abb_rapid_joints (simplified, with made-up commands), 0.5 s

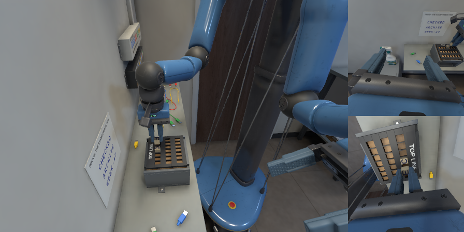R joints -35 27 79 0 -105 147, 501 82 139, 1 0 -100, 93 -36 0, 17. L joints 67 2 119 67 -101 109, 402 455 292, 84 -33 -42, -43 -89 -16, 94. Torso joints 803. Base. Camera 620 515 552, -32 -74 -59, -91 42 -3
T_ROB_R: MoveAbsJ [-35.3,27.2,78.6,-0.1,-105.4,146.6], v10, fine, tool0;
T_ROB_R: g_MoveTo 17.2;
T_ROB_L: MoveAbsJ [66.9,1.8,119.0,67.4,-101.0,108.9], v10, fine, tool0;
T_ROB_L: g_MoveTo 94.0;
Set_torso [803.4];
Set_base [0.0,0.0,0.0];

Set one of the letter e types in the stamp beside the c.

T_ROB_R: MoveAbsJ [-35.3,26.7,75.8,-0.1,-102.2,146.5], v50, fine, tool0;
T_ROB_R: g_MoveTo 13.2;
Set_base [0.0,-0.1,0.0];
